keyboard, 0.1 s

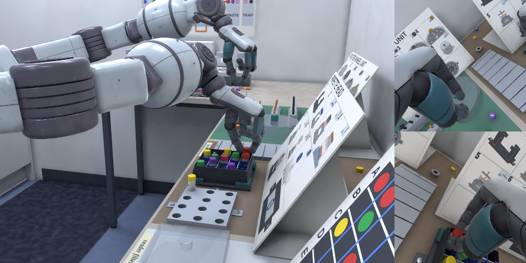R 130 339 947, 7 100 -3, 95 -8 -29, 2, tips 22 42 153, 24 74 155, 8 55 79. L 135 207 1244, -1 100 0, -87 -1 49, 1, tips 21 -42 153, 24 -73 155, 9 -55 93. Camera 407, 0 30 95, 100 0 0

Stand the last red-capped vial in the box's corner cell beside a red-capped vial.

R> f1 x2 thumb -1 -5 1 index -1 6 1 L> x1
